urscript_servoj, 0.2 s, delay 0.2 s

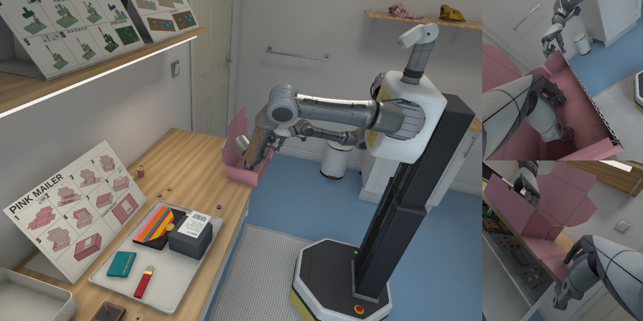R joints -5 24 -14 114 32 -37 -11, 565 -242 -1, 42 22 -88, 79 39 47, 29, tips 15 19 122, 16 82 123, 6 47 80, -11 44 71. L joints 93 30 -141 87 43 20 40, 614 45 19, 1 0 -100, 0 100 0, 56, tips 13 -15 134, 25 -88 135, 7 -87 135, -11 -87 131. Torso joints 820. Base. Camera 378 1204 851, 20 -81 -55, -96 -28 7
servoj([-0.0926, 0.4116, -0.2449, 1.9831, 0.5566, -0.6425, -0.1841]) # right
rq_move(183) # right
set_thumb([0.015, 0.019, 0.122]) # right
set_index([0.016, 0.082, 0.123]) # right
set_middle([0.006, 0.047, 0.080]) # right
set_ring([-0.011, 0.044, 0.071]) # right
servoj([1.6174, 0.5212, -2.4567, 1.5116, 0.7579, 0.3548, 0.7017]) # left
rq_move(118) # left
set_thumb([0.013, -0.015, 0.134]) # left
set_index([0.025, -0.088, 0.135]) # left
set_middle([0.007, -0.087, 0.135]) # left
set_ring([-0.011, -0.087, 0.131]) # left
set_torso([0.820])
set_base([0.000, 0.000, 0.0000])

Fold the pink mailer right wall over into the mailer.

servoj([-0.0552, 0.4706, -0.2457, 2.0412, 0.6071, -0.7035, -0.1552]) # right
rq_move(184) # right
set_thumb([0.014, 0.019, 0.122]) # right
set_index([0.017, 0.082, 0.123]) # right
set_ring([-0.011, 0.044, 0.072]) # right
servoj([1.5945, 0.5128, -2.4568, 1.4900, 0.7598, 0.3607, 0.6954]) # left
rq_move(122) # left
set_thumb([0.014, -0.019, 0.134]) # left
set_index([0.024, -0.087, 0.135]) # left
set_middle([0.006, -0.090, 0.137]) # left
set_torso([0.819])
set_base([0.000, 0.000, 0.0003])
